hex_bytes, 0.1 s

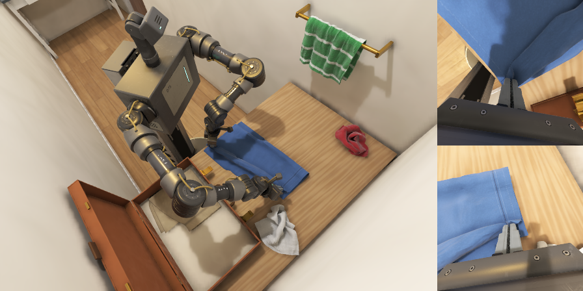R 136 1109 363, 56 80 20, 57 -19 -80, 3. L -189 1101 627, -20 98 -3, -10 -5 -99, 3. Base. Camera 1927, -12 87 48, 99 14 0

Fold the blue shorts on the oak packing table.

7CB7FE7F9800800800FB47DA829831800800800FD7800800800
